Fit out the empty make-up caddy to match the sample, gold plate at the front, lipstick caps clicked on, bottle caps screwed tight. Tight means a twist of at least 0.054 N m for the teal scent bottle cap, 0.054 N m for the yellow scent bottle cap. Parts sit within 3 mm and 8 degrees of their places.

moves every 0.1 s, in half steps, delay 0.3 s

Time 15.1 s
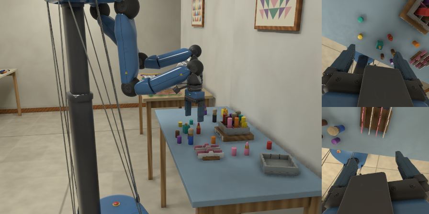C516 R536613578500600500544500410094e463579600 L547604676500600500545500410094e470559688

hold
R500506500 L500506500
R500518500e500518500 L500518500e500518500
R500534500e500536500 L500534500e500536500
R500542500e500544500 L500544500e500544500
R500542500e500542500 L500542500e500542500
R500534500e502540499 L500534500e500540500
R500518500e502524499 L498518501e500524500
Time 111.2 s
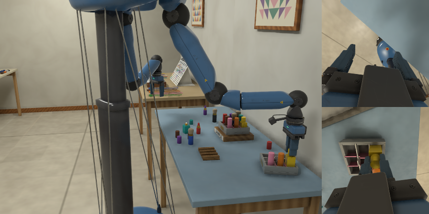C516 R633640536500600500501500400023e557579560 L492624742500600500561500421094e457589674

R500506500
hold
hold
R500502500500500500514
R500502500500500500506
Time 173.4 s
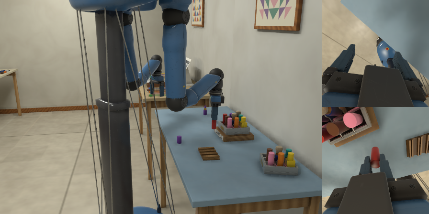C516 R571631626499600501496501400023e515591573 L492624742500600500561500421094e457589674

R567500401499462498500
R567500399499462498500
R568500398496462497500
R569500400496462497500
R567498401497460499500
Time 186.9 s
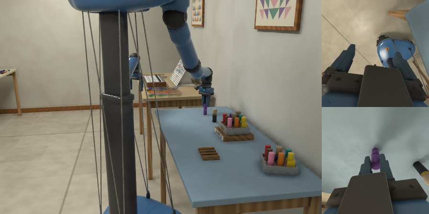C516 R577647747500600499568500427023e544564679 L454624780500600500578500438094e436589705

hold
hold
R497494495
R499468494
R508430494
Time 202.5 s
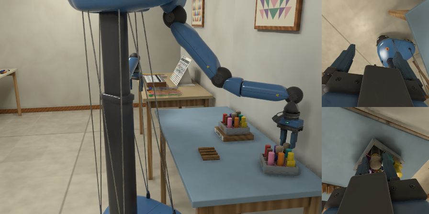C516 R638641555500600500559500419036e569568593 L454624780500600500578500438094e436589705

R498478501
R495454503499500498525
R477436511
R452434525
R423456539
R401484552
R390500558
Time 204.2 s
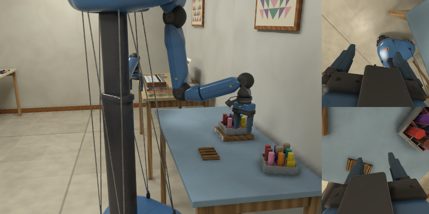C516 R594629579501600500559499419061e525590616 L454624780500600500578500438094e436589705

hold
hold
hold
hold
hold
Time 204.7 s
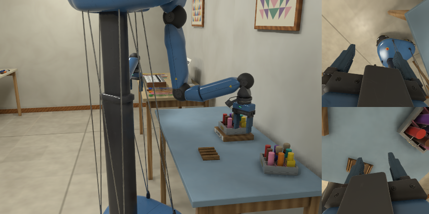C516 R593629579500600500559500419061e525590616 L454624780500600500578500438094e436589705

hold
hold
hold
hold
hold
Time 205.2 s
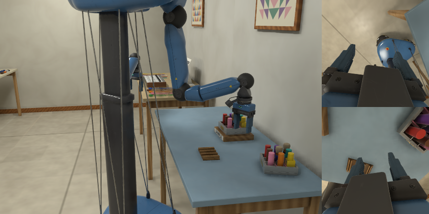C516 R593629579500600500559500419061e525590616 L454624780500600500578500438094e436589705

hold
hold
hold
hold
hold
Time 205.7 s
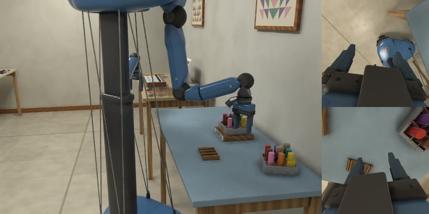C516 R593629579500600500559500419061e525590616 L454624780500600500578500438094e436589705

done
